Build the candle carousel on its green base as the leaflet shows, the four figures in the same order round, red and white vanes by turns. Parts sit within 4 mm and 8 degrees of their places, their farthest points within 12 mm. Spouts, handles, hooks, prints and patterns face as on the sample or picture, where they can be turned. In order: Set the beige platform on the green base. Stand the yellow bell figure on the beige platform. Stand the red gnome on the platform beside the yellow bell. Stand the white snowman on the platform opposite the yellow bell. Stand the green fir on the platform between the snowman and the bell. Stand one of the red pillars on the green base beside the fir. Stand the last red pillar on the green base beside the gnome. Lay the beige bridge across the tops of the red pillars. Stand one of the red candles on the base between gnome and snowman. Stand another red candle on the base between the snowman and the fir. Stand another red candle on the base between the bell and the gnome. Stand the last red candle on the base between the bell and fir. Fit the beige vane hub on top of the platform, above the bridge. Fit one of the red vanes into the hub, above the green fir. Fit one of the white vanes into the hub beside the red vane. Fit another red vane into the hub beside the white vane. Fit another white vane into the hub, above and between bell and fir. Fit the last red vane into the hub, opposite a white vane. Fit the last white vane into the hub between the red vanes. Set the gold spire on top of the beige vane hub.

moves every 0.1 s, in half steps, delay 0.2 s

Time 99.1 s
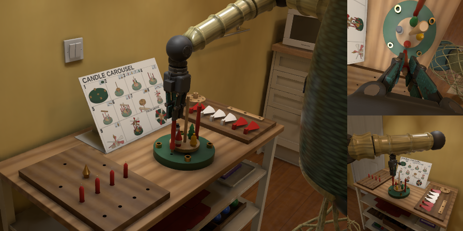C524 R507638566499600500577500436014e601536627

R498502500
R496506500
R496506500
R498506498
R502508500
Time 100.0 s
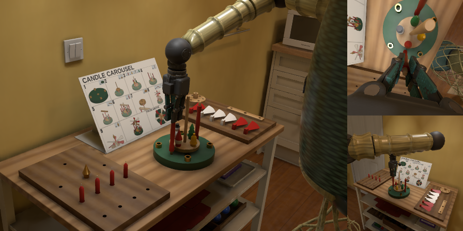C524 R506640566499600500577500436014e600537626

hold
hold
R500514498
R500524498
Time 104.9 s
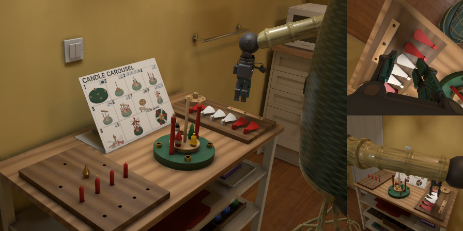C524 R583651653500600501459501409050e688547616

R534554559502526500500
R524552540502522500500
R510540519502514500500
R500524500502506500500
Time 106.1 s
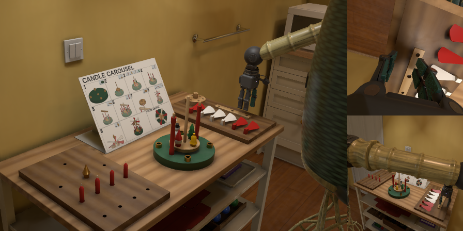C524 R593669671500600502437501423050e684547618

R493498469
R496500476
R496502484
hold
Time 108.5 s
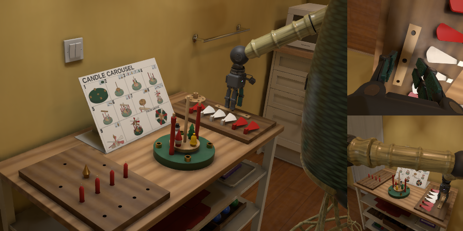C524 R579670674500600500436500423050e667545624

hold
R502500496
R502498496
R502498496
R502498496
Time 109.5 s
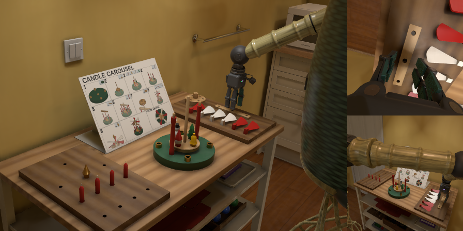C524 R579669674500600500436500423050e668545624

R502528496500498500500
R500532496
R500526496
R499518494
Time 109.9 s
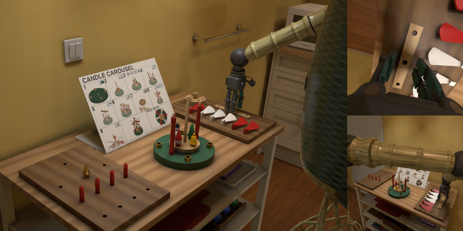C524 R579673674500600500437500423050e666545625

hold
hold
hold
hold
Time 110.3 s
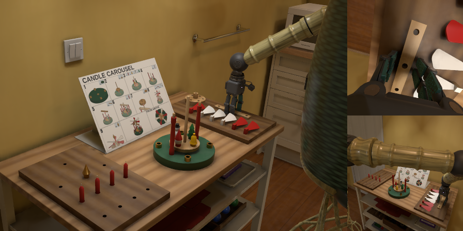C524 R579677674500600500437500423050e663545625

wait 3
R499500494
hold
hold
R500500496
hold
R500500496500500500460
R499500494500500500460
R501500494500500498460
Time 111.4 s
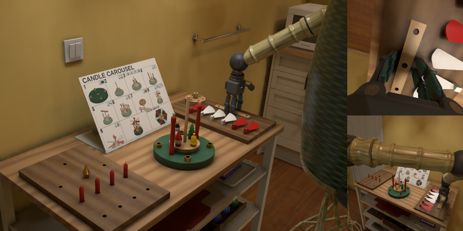C524 R579677674500600500437500423050e663545625

R502500496500500498471
hold
hold
hold
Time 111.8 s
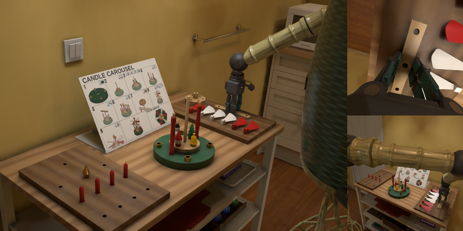C524 R579677674500600501437501423029e663545625

hold
R499484494498498500500
R495464488498492500500
R485442471500480500500
R471426451500470500500
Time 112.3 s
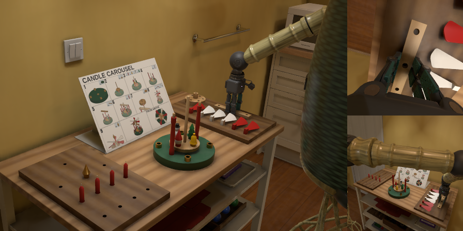C524 R579675674500600500438500422029e664545625

R459426432500464500500
R452432421500462498500
R447440415498462498500
R445444413498462498500
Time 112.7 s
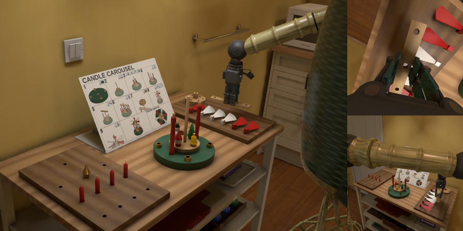C524 R572660663500600501457501410029e671544623

R445448411498462500500
R445450411498462500500
R445450413498462500500
R443450415498462500500
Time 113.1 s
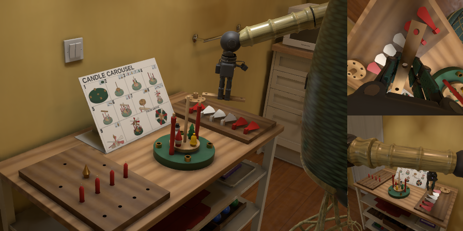C524 R561647645500600501485501401029e669543624

R445452415498462498500
R447452417498462500500e471496509
R447452419498464500500e473500509
R450454421498464500500e469494507
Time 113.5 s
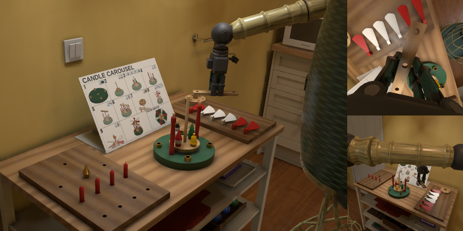C524 R548636626500600501514501401029e661539626

R450454423498462500500e461484508
R450454427498462500500e452478507
R452454426498462500500
R452456426498464500500
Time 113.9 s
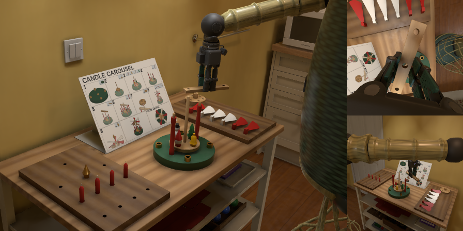C524 R536624607500600500541500409029e652537628

R450460421498464500500
R445466415500464500500
R449486419500468500500
R459510434500474500500e440498500
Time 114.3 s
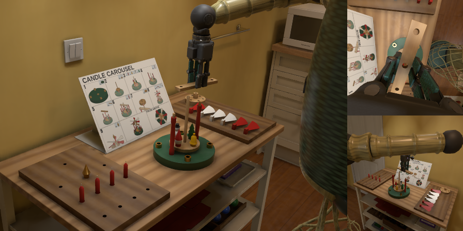C524 R525615591500600500565500424029e637531629

R478522462498482502500e468510499
R495524490498492502500
R505520506
R502510504
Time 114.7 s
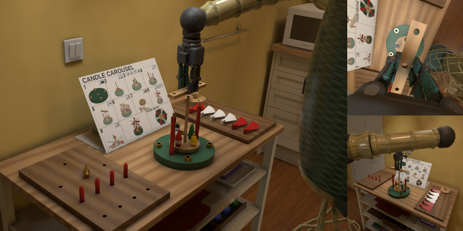C524 R517617578500600500577500436029e622528629

R498502498
hold
hold
R502498498
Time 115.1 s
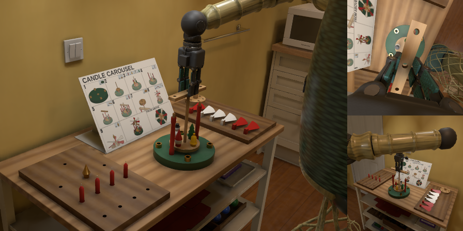C524 R518620580499600499577500436029e622529629

hold
hold
hold
hold
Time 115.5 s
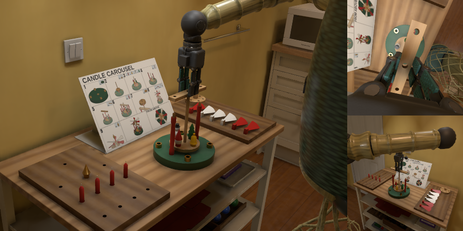C524 R518620580499600500577500436029e623529629

R500498496
hold
R500500502
R500500502
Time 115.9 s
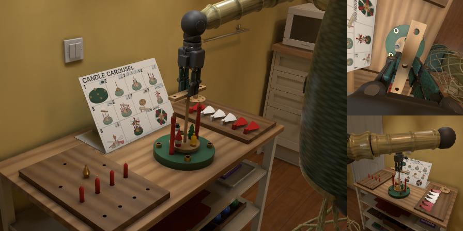C524 R518620579500600500577500436029e623529629

hold
hold
R502502502
R502506504
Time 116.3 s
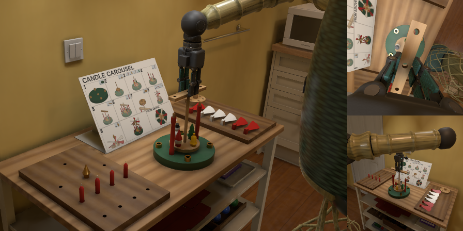C524 R518620580500600499577500436029e623529629

R502508502
R502506500
R500506498
R500508498
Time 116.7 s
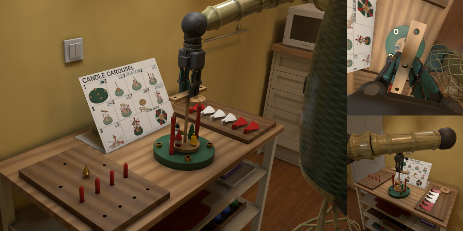C524 R519621581500600499577500436029e623530629

R500514498
R500522498
R500532498
R500536498
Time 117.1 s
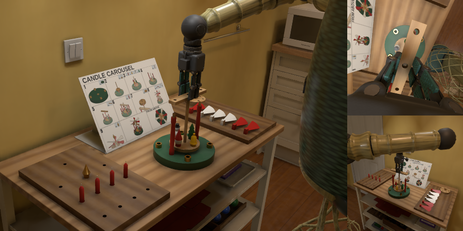C524 R519624580500600500577500436029e623530629

R500530498
R500522498
R500516498502502500500
R500512498
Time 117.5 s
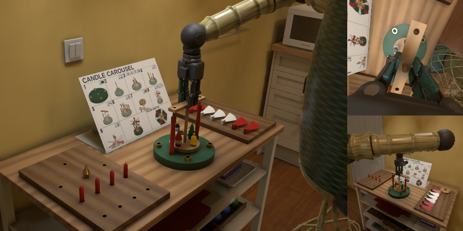C524 R519631580500600500577500436029e621532629

R500514500500500500500
R500518500
R500522500500498500500
R500526500
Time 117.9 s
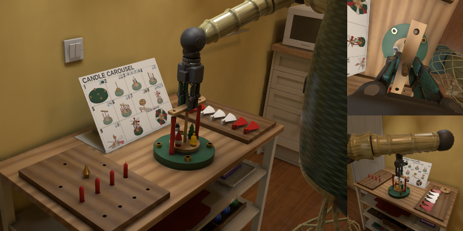C524 R518634580500600500577500436030e619533629

R500528500e496516500
R502526500
R502526500
R502524500
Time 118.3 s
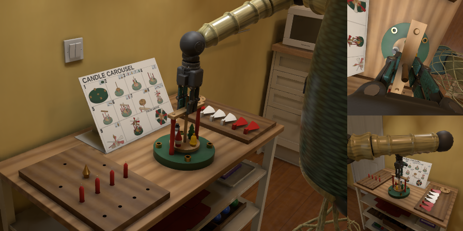C524 R518637580499600500577501436030e618534629

R502516500
R502508500
R502506500
hold
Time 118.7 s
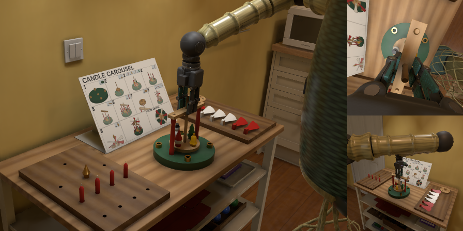C524 R518637580499600500577501436030e619535629

hold
R502506500500500500512
hold
hold
hold
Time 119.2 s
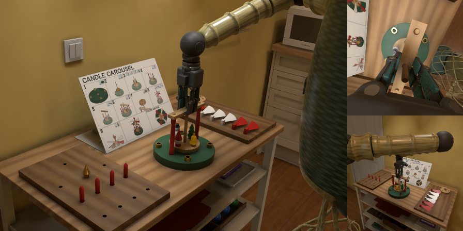C524 R518637580499600500577501436033e619535629

hold
hold
hold
hold
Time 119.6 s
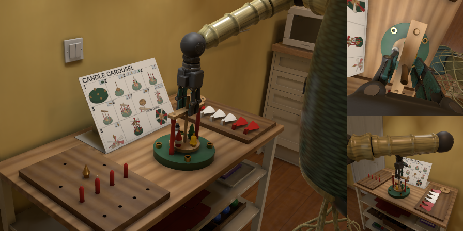C524 R519638581499600500577501436042e619535629

R500482498
R500462498
R500432498
R493418493
R468444465e461480494
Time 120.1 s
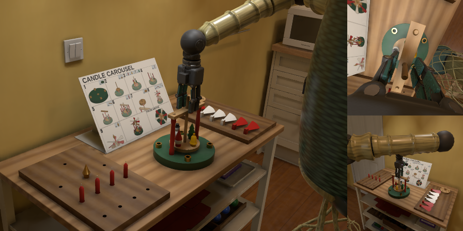C524 R519634581499600500577501436042e620534629

R439488436500500498500e413490491
R424518423
R422528422
R428532423
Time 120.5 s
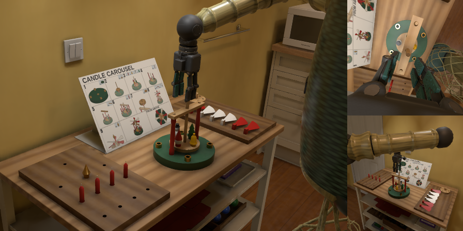C524 R512623574499600500577501436042e612529628

R432534423e392514469
R430536425e396520464
R428540425e395522458
R428546425e395524453
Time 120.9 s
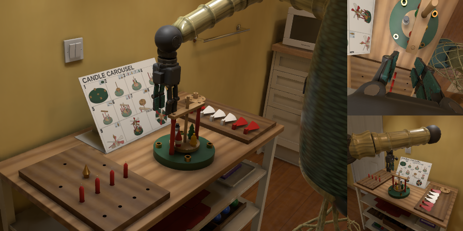C524 R496630557500600500577500436042e587530622

R432552429e407530453
R439562436e415538452
R448572445e425546451
R462572460500500502500
